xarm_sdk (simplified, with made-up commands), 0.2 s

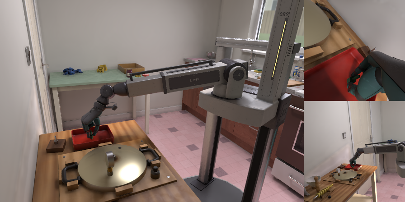R 664 -361 880, 0 0 -100, 100 -2 0, 0, tips 15 35 121, 16 64 123, 7 33 70, -8 29 64, -17 31 56. Base. Camera 1066 520 1413, -63 -69 -35, -75 67 3
arm.set_servo_cartesian([664.4, -360.9, 880.3, -179.8, 0.0, 88.9])
arm.set_gripper_position(0)
arm.move_thumb(15.2, 34.9, 121.1)
arm.move_index(15.7, 64.2, 122.5)
arm.move_middle(7.0, 32.8, 70.1)
arm.move_ring(-8.0, 29.0, 64.5)
arm.move_little(-16.7, 31.3, 56.2)
base.move(0.0, 0.0, 0.0)

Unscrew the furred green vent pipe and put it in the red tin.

arm.set_servo_cartesian([664.8, -360.6, 880.7, -179.8, 0.0, 88.9])
arm.move_thumb(15.3, 34.4, 120.6)
arm.move_index(15.7, 65.9, 122.5)
arm.move_middle(7.0, 33.0, 69.8)
arm.move_ring(-8.7, 29.1, 64.2)
arm.move_little(-16.7, 30.4, 57.6)
